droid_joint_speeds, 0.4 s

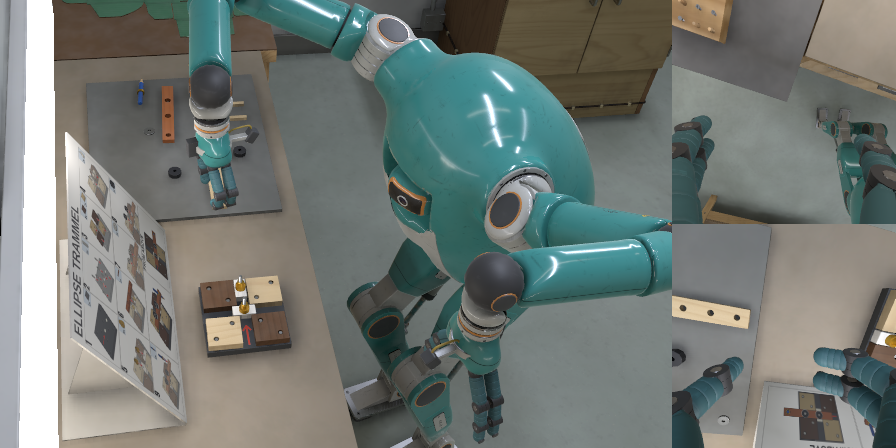R joints 126 69 -84 111 107 -83 -20, 473 -137 107, 0 6 -100, 3 100 6, 62, tips 0 -47 145, 12 32 133, -12 32 133. L joints 67 133 -30 106 -52 94 -78, 353 463 238, 0 0 -100, 0 -100 0, 126, tips 0 75 145, 12 -74 147, -12 -74 147. Torso joints 376. Base. Camera 930 986 1339, -37 -57 -73, -89 46 9

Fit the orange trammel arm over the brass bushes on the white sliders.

[-0.12, 0.53, -0.03, 0.15, -0.02, -0.05, -1.14, 0.70, 0.000, 0.034, -0.032, 0.000, -0.009, 0.000, 0.000, -0.012, 0.000, 0.00, 0.00, 0.00, 0.00, 0.00, 0.00, 0.00, 0.00, 0.000, 0.000, 0.000, 0.000, 0.000, 0.000, 0.000, 0.000, 0.000, -0.001, 0.000, 0.000, 0.000]
